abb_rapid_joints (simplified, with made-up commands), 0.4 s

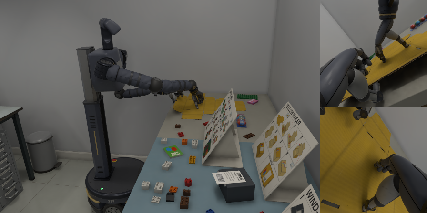R joints 68 -3 -82 40 89 -43 -51, 652 107 13, 23 -2 -97, 17 99 3, 93, tips 9 -10 123, 19 102 125, 3 95 125, -12 99 122, -28 99 105. L joints -12 12 -7 116 -1 -24 11, 520 187 35, 67 -8 -74, -73 10 -67, 28, tips 16 -17 106, 16 -78 108, 6 -43 74, -10 -40 66, -22 -39 60. Torso joints 683. Base. Camera 550 -1775 726, -9 93 -36, 100 8 -5
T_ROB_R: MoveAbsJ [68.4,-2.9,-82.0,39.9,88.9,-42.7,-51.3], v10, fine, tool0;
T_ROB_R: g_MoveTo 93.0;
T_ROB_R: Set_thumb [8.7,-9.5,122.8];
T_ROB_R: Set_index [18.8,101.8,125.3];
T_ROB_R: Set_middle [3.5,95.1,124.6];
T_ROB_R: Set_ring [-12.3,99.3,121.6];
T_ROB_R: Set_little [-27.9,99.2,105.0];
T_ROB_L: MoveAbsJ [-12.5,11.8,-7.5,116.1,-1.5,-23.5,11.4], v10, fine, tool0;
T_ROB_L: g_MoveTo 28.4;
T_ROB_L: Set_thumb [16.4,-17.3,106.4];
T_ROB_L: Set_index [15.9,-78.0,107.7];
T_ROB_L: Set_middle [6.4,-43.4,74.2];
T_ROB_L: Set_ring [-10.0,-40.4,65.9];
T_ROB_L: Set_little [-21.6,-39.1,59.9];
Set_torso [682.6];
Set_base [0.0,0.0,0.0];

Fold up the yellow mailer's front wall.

T_ROB_R: MoveAbsJ [66.4,-6.3,-80.3,31.5,91.7,-43.5,-58.8], v100, fine, tool0;
T_ROB_R: g_MoveTo 77.3;
T_ROB_R: Set_thumb [14.6,13.5,126.7];
T_ROB_R: Set_index [20.8,93.8,127.6];
T_ROB_R: Set_middle [4.4,92.2,125.6];
T_ROB_R: Set_ring [-12.4,99.6,121.7];
T_ROB_R: Set_little [-27.8,98.8,104.7];
T_ROB_L: MoveAbsJ [-3.8,13.6,-9.2,114.3,1.8,-33.1,11.6], v100, fine, tool0;
T_ROB_L: g_MoveTo 28.1;
T_ROB_L: Set_thumb [15.5,-17.2,106.5];
T_ROB_L: Set_index [16.1,-77.8,108.0];
T_ROB_L: Set_middle [6.3,-43.4,74.8];
T_ROB_L: Set_ring [-10.0,-39.8,66.2];
T_ROB_L: Set_little [-21.4,-39.1,60.0];
Set_torso [681.2];
Set_base [-0.1,0.0,0.0];
